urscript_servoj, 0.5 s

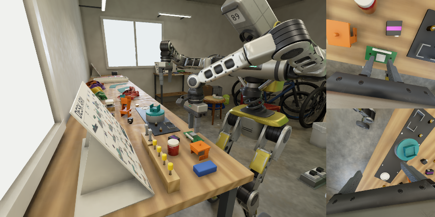R joints 82 85 -60 116 -80 110 -88, 331 -389 211, 0 0 -100, 86 50 0, 110. L joints 108 1 -122 86 -67 62 62, 427 -31 57, 0 0 -100, -20 -98 0, 36. Torso joints 380. Base. Camera 871 400 352, -52 -79 -32, -84 55 -1
servoj([1.4331, 1.4878, -1.0483, 2.0257, -1.4027, 1.9179, -1.5323]) # right
rq_move(0) # right
servoj([1.8832, 0.0184, -2.1271, 1.4924, -1.1674, 1.0814, 1.0818]) # left
rq_move(170) # left
set_torso([0.380])
set_base([0.000, 0.000, 0.0000])

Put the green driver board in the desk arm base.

servoj([1.8312, 0.0026, -2.1621, 1.4794, -1.2065, 1.0348, 1.0949]) # left
